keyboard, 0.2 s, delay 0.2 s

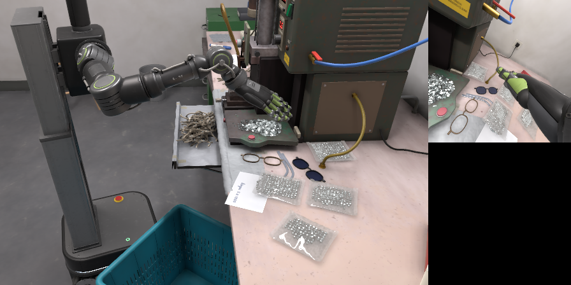R 136 499 928, 8 98 17, 97 -4 -24, 28, tips 62 89 71, 28 130 89, 5 135 97, -17 128 92, -40 111 79. Camera 1488, 0 54 84, 100 0 0

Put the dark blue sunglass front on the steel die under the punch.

> d1 f7 x2 thumb -1 0 -1 ring 1 2 -2
